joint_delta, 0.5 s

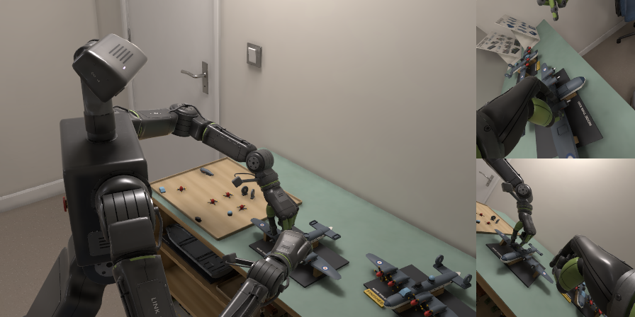R joints 3 51 -19 125 65 -25 -14, 440 -135 159, 45 47 -76, 55 53 65, 0, tips 21 44 80, 18 48 124, 6 44 74, -10 40 66, -22 38 59. L joints 73 40 -91 93 89 -42 -21, 491 74 68, 1 -3 -100, -36 93 -3, 6, tips 15 -31 124, 15 -61 126, 7 -44 65, -10 -43 57, -21 -41 52. Torso joints 460. Base. Camera -28 -1123 969, 28 85 -45, 95 -31 1

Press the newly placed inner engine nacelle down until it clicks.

Rt500500500i499500500m500500501r500500500l500500500 L511494519469536474464504t500503500i499496499m500502506r500502504l500500503 B500500500
